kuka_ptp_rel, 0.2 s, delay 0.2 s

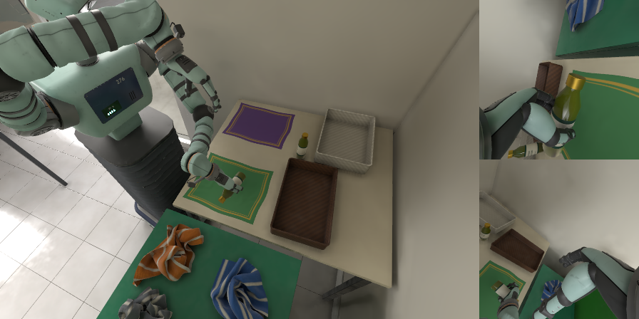R joints 138 38 -91 87 -111 94 -130, 494 46 485, 0 -1 -100, 100 0 0, 81, tips 13 -10 103, 18 89 104, 3 90 105. L joints 48 6 -44 80 30 -121 82, 539 58 76, -1 45 -89, -100 0 1, 32, tips 14 -17 104, 19 -60 105, 4 -63 105. Torso joints 247. Base. Camera 859 -271 838, -39 47 -79, 82 57 -7

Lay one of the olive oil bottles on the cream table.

R: PTP_REL {A1 -0.70, A2 -1.40, A3 -0.34, A4 -2.37, A5 0.12, A6 -0.35, A7 -1.09}
L: PTP_REL {A1 0.65, A2 0.50, A3 -0.14, A4 -1.43, A5 0.30, A6 1.78, A7 -0.62}
L: GRIP(17.2)
SET_base({forward -33.2, left -29.5, turn_left 4.89})
